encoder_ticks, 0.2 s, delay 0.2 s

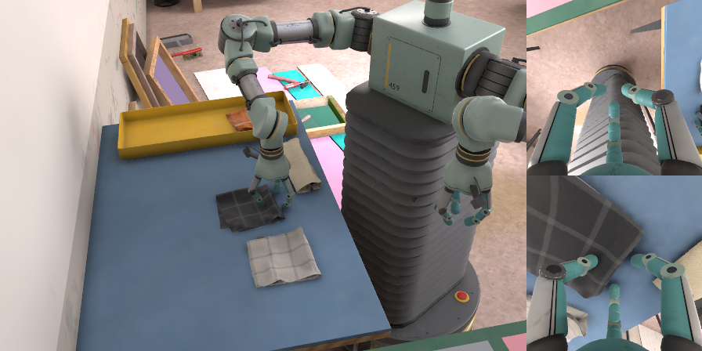R joints 100 27 -120 106 -109 74 76, 465 -122 16, 0 0 -100, -94 35 0, 56, tips 0 -36 147, 31 18 147, -31 18 147. L joints 117 72 -102 130 -114 117 5, 342 335 190, 0 0 -100, 97 -24 0, 27, tips 0 21 146, 18 -11 147, -19 -11 147. Torso joints 310. Base. Camera 1131 741 961, -46 -63 -62, -78 62 -5
3188,2352,680,3258,810,2891,2917,56,0,-36,147,31,18,147,-31,18,147,3383,2865,890,3533,753,3383,2107,27,0,21,146,18,-11,147,-19,-11,147,310,0,0,2048

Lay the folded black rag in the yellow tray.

3186,2350,679,3252,812,2890,2908,46,0,-31,146,27,15,147,-26,15,147,3382,2865,890,3532,752,3383,2106,27,0,21,146,19,-11,146,-18,-11,147,310,0,0,2048
